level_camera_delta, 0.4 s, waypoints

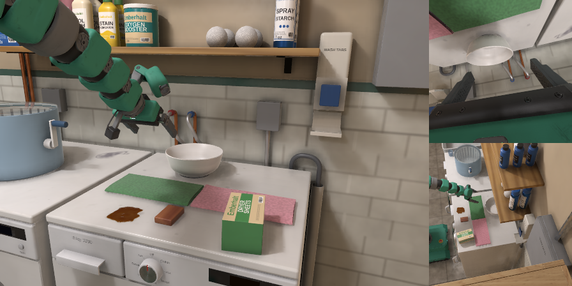R -164 198 833, 25 66 71, -94 0 33, 110. Camera 374, 0 27 96, 100 -2 0

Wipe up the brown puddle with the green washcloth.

R500602500500500500500
